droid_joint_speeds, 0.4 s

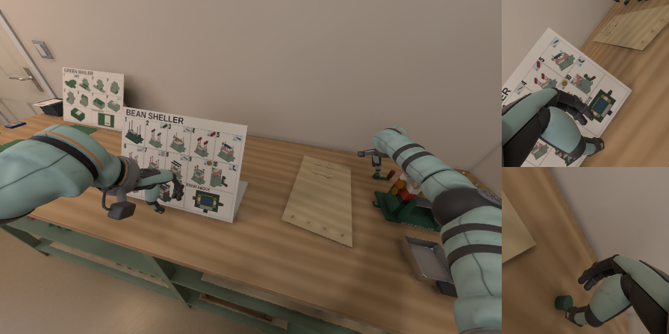R joints 61 71 -41 43 67 -74 45, 573 -687 50, -22 -27 -94, 78 -63 0, 36, tips 12 15 104, 20 64 106, 6 64 106. L joints 74 56 -40 124 101 -99 69, 460 85 162, 0 0 -100, -76 65 0, 30, tips 12 -18 105, 20 -61 105, 5 -61 105. Torso joints 204. Base. Camera 174 -23 476, 75 -22 -63, -24 -97 4

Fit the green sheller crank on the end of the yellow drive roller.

[-0.12, -0.07, -0.01, -0.12, -0.07, 0.24, -0.09, 0.55, 0.000, 0.000, 0.000, 0.000, 0.000, 0.000, 0.000, 0.000, 0.000, 0.00, 0.00, 0.00, 0.00, 0.00, 0.00, 0.00, 0.63, 0.000, 0.000, 0.000, 0.000, 0.000, 0.000, 0.000, 0.000, 0.000, 0.000, 0.000, 0.000, 0.000]
